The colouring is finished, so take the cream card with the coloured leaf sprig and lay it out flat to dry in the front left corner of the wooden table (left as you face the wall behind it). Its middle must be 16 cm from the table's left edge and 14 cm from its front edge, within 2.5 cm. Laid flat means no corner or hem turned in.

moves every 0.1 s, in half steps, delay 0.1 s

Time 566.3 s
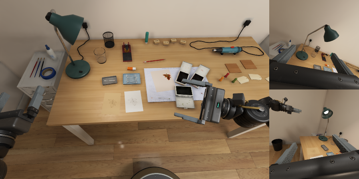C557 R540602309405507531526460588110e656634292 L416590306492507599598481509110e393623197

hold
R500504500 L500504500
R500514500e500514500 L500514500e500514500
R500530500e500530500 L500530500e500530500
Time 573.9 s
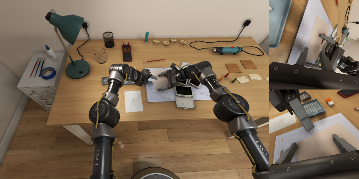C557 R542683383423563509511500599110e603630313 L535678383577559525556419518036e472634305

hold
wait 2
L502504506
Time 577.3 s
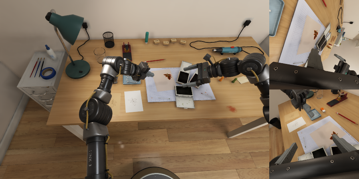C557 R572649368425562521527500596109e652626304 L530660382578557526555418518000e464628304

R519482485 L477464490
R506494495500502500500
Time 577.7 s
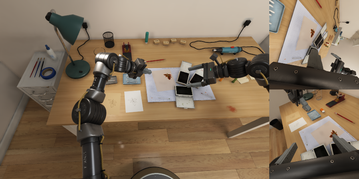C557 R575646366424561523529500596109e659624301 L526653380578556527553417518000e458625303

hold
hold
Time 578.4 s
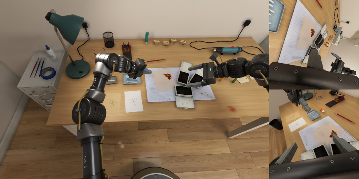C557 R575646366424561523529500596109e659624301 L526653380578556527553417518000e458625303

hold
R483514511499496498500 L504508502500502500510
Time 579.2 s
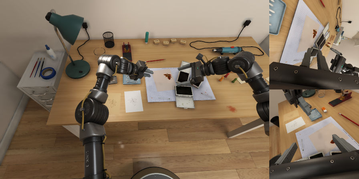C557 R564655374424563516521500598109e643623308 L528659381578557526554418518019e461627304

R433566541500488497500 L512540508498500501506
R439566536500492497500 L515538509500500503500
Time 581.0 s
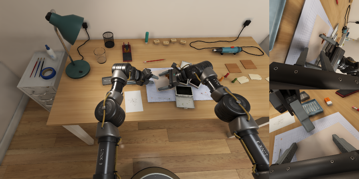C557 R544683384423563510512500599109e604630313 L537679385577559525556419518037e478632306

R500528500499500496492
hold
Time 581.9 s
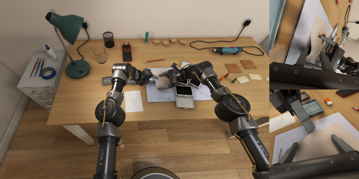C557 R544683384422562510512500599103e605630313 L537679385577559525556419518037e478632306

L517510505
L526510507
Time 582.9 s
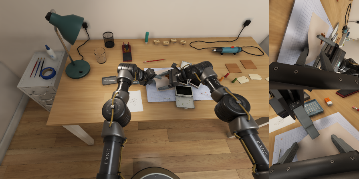C557 R544683384422562510512500599103e605630313 L542679386577559525556419518037e485630306

R503494500 L501504504500500500463
R510474500
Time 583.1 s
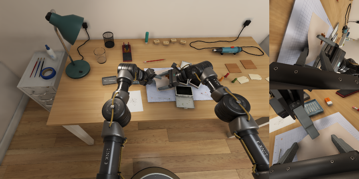C557 R544683384423563509512500599103e604630313 L542679386577559525556419518037e485630306

R522452495
R532438489502500499500
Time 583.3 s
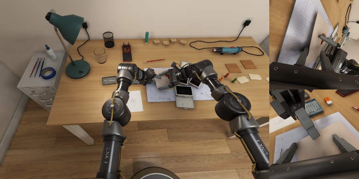C557 R545680384424564509512501599110e607627313 L542680386577559525556419518030e485630306

R541436485
R548436477500504500500
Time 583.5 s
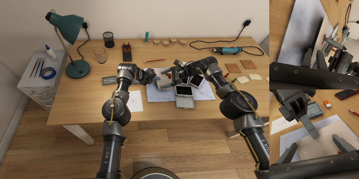C557 R547675384424564509512500599110e611625313 L542680386577559525556419518008e485630306

R556432470501508502500 L497498500
R564432464500512503500 L489486496
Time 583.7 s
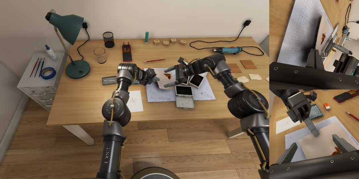C557 R552669382424564510513500599110e620623313 L542680386577559525556419518001e484630306

R568432460500514503500 L478468492
R564440458500512503500 L463448489
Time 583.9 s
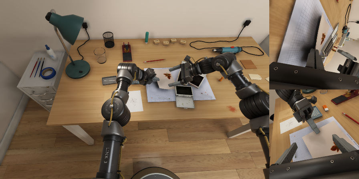C557 R558662378424564514518500598110e633624311 L542679386577559525556419518001e483630306

R560446459501510502500 L452432485
R552454463500508503500e567506474 L451420483500502497500
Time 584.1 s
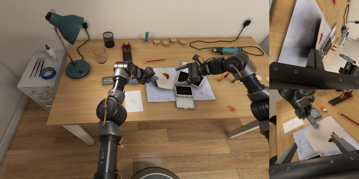C557 R565656375425563518523500597110e643625308 L538674385577559525556419518001e478630306

R549460468500508503500 L453416484501502494500
R540468473500506503500 L460424486501500494500
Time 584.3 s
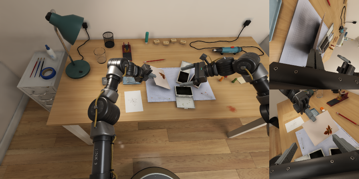C557 R570651371425563520526499597110e651625305 L533667384577559525556419518001e470627305

R534474478500506503500e545490476 L467436488501500494500
R517484486e530486483 L481460492
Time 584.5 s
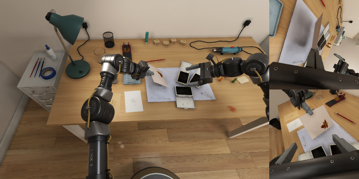C557 R575648368425562522528500596110e656626303 L529659382578557525554418518001e465625304

R508494494e514492492
hold
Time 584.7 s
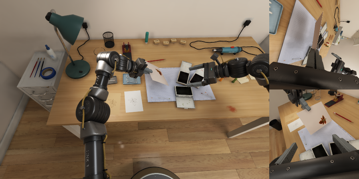C557 R577646366425561524530500595110e659624301 L527653381579556525553417517001e462623304

hold
hold
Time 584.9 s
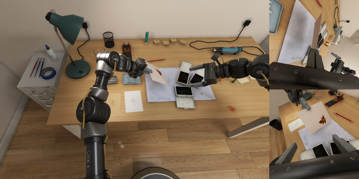C557 R577646366425561523530500595110e660624300 L527654381579556525553417517001e463623304

hold
hold
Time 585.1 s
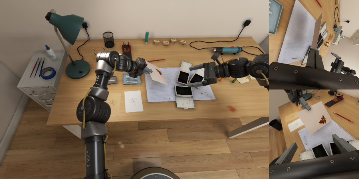C557 R577646366424561523530500596110e659624301 L527653381579556525553417517001e463623304

R499500498
hold
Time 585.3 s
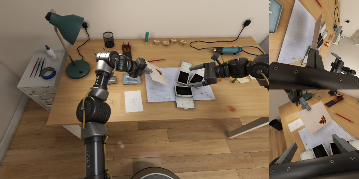C557 R577646366424561523530500596110e659624301 L527654381579556525553417517001e463623304

L499500498
hold
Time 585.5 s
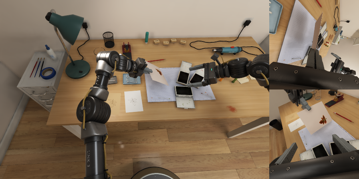C557 R577646366424561523530500596110e659624301 L527654381579556525553417517001e463623304

hold
hold
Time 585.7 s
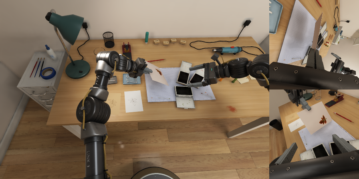C557 R577646366424561523530500596110e659624301 L527654381579556525553417517001e463623304

R500500500
L489498496500494500500
L466496489500486500500e428536481
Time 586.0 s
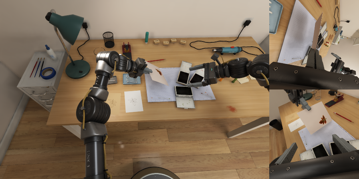C557 R577646366424561523530500596110e659624301 L527654381579556525553417517001e463623304

L441494481502476499500
L425492473502470499500
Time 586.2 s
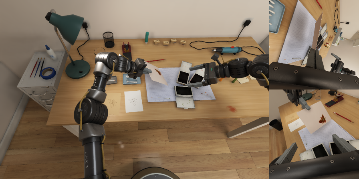C557 R577646366424561523530500596110e659624301 L524654381578556528553417520001e457627303

L416490470502466499500
L410488468502464499500
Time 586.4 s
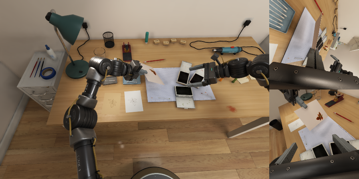C557 R577646366424561523530500596110e659624301 L517653378574556537550417524001e446633299

L406490466500462497500
L401490464499460498500
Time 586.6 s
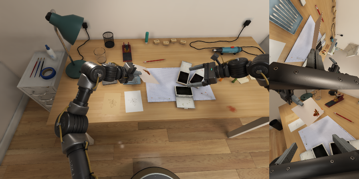C557 R577646366424561523530500596110e659624301 L508652375569555546547417530001e436638293

L403490465499460498500
L403490465500460500500
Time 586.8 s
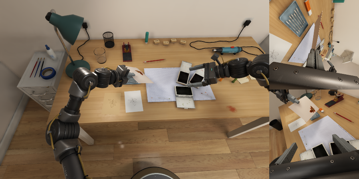C557 R577646366424561523530500596110e660624301 L498651372563555555541416536001e428641288

L406492466502460499500
L407494467500460500500
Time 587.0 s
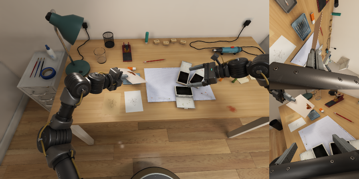C557 R577646366424561523530500596110e659624301 L486650367553555565534416543001e418643279

L404496467500460500500
L396498463500462500500
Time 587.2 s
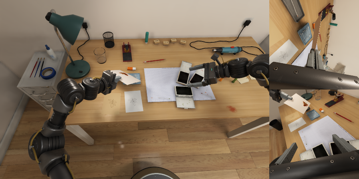C557 R577646366424561523530500596110e659624301 L479649365545554571529416546001e415643276

L388502460500462500500
L385506459500462500500e443478426
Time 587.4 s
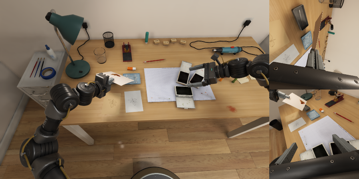C557 R577646366424561523530500596110e659624301 L469649361536554576523416549001e410643270

L389508461500460500500e451474429
L394508465500460500500e460478437
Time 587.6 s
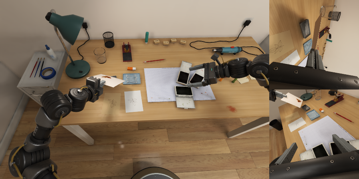C557 R577646366424561523530500596110e659624301 L458649357525554580516416552001e404641263

L399512464499460498500
L396520463497460500500
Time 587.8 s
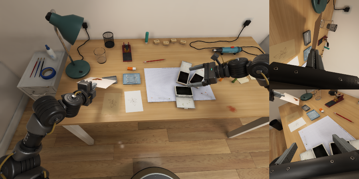C557 R577646366424561523530500596110e659624301 L447650353514554583509416553001e400639256

L399526461497460500500
L410540462497460500500
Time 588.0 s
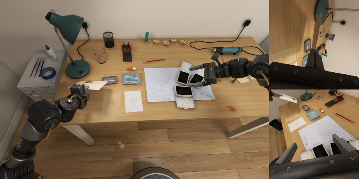C557 R577646366424561523530500596110e659624301 L437652350503555584501416555001e397638251

L431560463496468501500
L459584461496480501500
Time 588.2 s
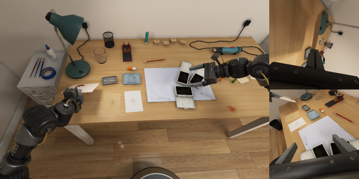C557 R577646366424561523530500596110e659624301 L427655346492555583494417555001e395638246

L480596462494492499500
L495590465
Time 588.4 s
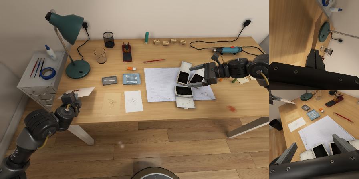C557 R577646366424561523530500596110e659624301 L422666341484557581489418556001e393640239

L500576472497500500500
L505562478497500500500
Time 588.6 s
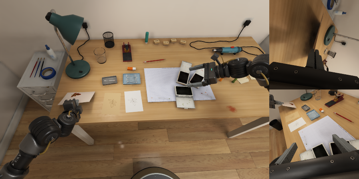C557 R577646366424561523530500596110e659624301 L422672338484558580489418557001e392641237

L504542486
L504522492
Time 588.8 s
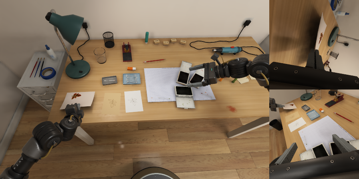C557 R577646366424561523530500596110e659624301 L422679336484558580489419557001e391642234

hold
hold
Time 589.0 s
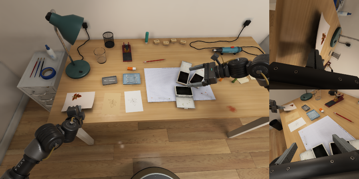C557 R577646366424561523530500596110e659624301 L422682335484559579489419558001e391643232

hold
L498498501500500500524
hold
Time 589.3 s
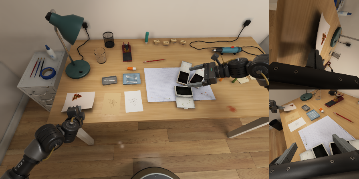C557 R577646366424561523530500596110e659624301 L423682335484559579489419558001e391643232

L500500500
hold
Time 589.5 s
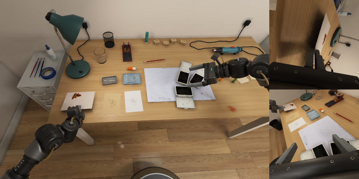C557 R577646366424561523530500596110e659624301 L422681335484559579489419558012e391643232

hold
hold
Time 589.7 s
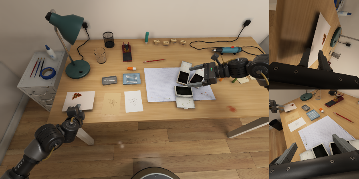C557 R577646366424561523530500596110e659624301 L422682335484559579489419558026e391643232

L500498497
L504498479
L506494459500500500507
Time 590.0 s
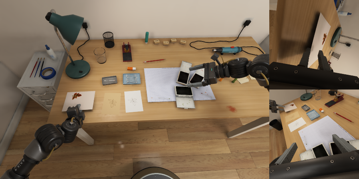C557 R577646366424561523530500596110e659624301 L423681335484559579489419558026e391643232

L504476448497500500500
L499454447496502498516
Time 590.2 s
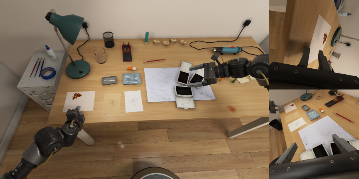C557 R577646366424561523530500596110e659624301 L423681330484559579489419558032e390641230

L493432457493504498500
L488422463492504499508
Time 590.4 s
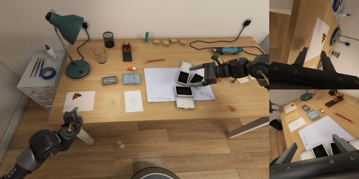C557 R577646366424561523530500596110e659624301 L423674324486561578489420560042e389636226

L487420472492504499500
L488434476493504498500
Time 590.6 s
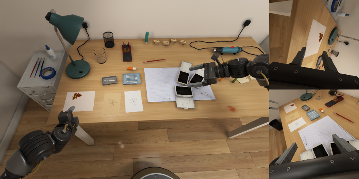C557 R577646366424561523530500596110e659624301 L422668322487562577490422561050e389634226

L493460485
L495484494497500500500
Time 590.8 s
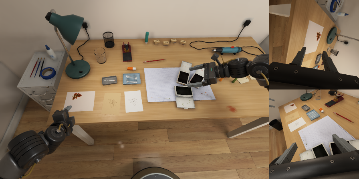C557 R577646366424561523530500596110e659624301 L421662319488564576490423563050e389631225

L500498500
hold
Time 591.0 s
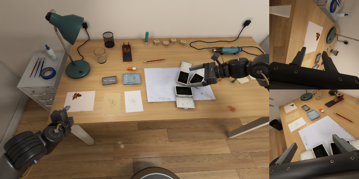C557 R577646366424561523530500596110e659624301 L421661319488564576490423564050e389630225

hold
hold
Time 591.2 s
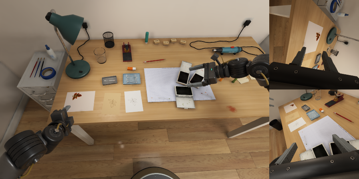C557 R577646366424561523530500596110e659624301 L421661319488565575490424564050e389631226

hold
hold
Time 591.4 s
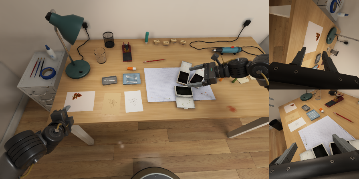C557 R577646366424561523530500596110e659624301 L421661319488565575490424564050e389631226

hold
hold
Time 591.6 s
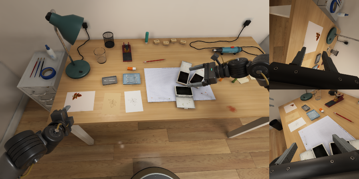C557 R577646366424561523530500596110e659624301 L421661319488565575490424564050e389631226

hold
hold
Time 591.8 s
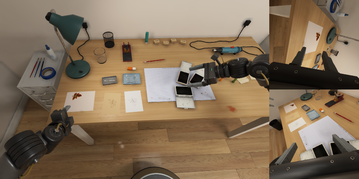C557 R577646366424561523530500596110e659624301 L421661319488564575490424564050e389631226

done
